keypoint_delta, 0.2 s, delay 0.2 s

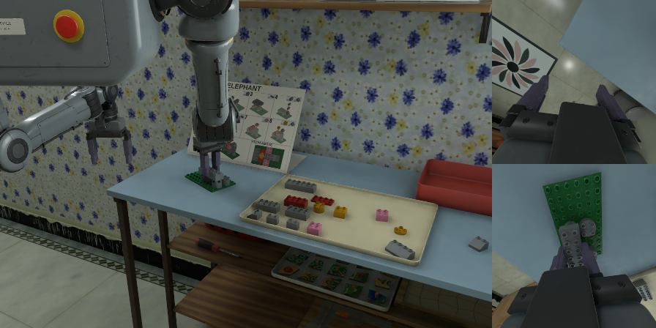R -121 574 1343, 0 100 0, 77 0 63, 30. L -409 495 1260, 0 100 0, 100 0 -8, 94. Base. Camera 626, 0 38 92, 100 1 0

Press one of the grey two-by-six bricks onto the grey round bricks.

R500508499523501519476501480 L500500500 B500500500
